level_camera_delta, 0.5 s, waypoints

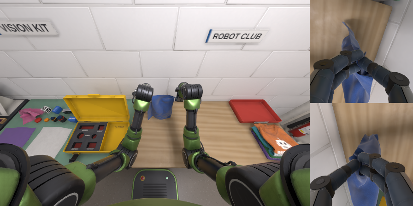R 163 553 471, -8 96 27, -2 27 -96, 0, tips 0 -11 146, 12 4 148, -12 4 148. L -43 556 464, 6 96 27, -12 -26 96, 0, tips 0 4 144, 12 -5 146, -12 -7 146. Base. Head 0 52. Camera 855, 0 79 61, 100 0 0

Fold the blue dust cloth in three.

R502499496500500500500t500520490i500484492m500483492 L502498496500500500500t500485491i500512495m500512495 B436429500 E500500
